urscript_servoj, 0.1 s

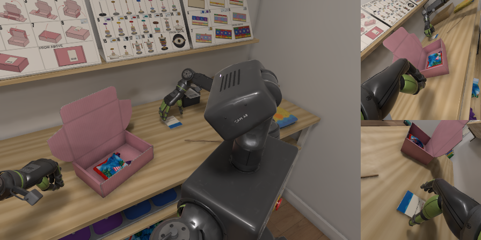R joints 74 55 -63 56 111 -85 -73, 544 -391 808, 1 1 -100, 32 95 2, 94, tips 15 -8 124, 21 101 126, 4 101 125, -12 102 121, -28 101 104. L joints 80 69 -69 98 123 -60 -46, 484 242 903, 11 -26 -96, -37 88 -28, 0, tips 14 -40 123, 22 -49 125, 4 -51 125, -13 -51 121, -27 -53 109. Torso joints 264. Base. Camera -79 387 1466, 49 -66 -57, -80 -61 2
servoj([1.2903, 0.9607, -1.0985, 0.9799, 1.9359, -1.4770, -1.2778]) # right
rq_move(5) # right
set_thumb([0.015, -0.008, 0.124]) # right
set_index([0.021, 0.101, 0.126]) # right
set_middle([0.004, 0.101, 0.125]) # right
set_ring([-0.012, 0.102, 0.121]) # right
set_little([-0.028, 0.101, 0.104]) # right
servoj([1.3884, 1.1987, -1.2090, 1.7024, 2.1529, -1.0517, -0.7952]) # left
rq_move(255) # left
set_thumb([0.014, -0.040, 0.123]) # left
set_index([0.022, -0.049, 0.125]) # left
set_middle([0.004, -0.051, 0.125]) # left
set_ring([-0.013, -0.051, 0.121]) # left
set_little([-0.027, -0.053, 0.109]) # left
set_torso([0.264])
set_base([0.000, 0.000, 0.0000])

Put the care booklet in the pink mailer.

servoj([1.2900, 0.9532, -1.0955, 0.9390, 1.9304, -1.4889, -1.3111]) # right
set_thumb([0.015, -0.008, 0.125]) # right
set_middle([0.004, 0.101, 0.126]) # right
set_little([-0.028, 0.101, 0.105]) # right
set_thumb([0.014, -0.043, 0.123]) # left
set_index([0.022, -0.050, 0.125]) # left
set_little([-0.027, -0.054, 0.109]) # left
set_base([0.000, 0.000, 0.0001])
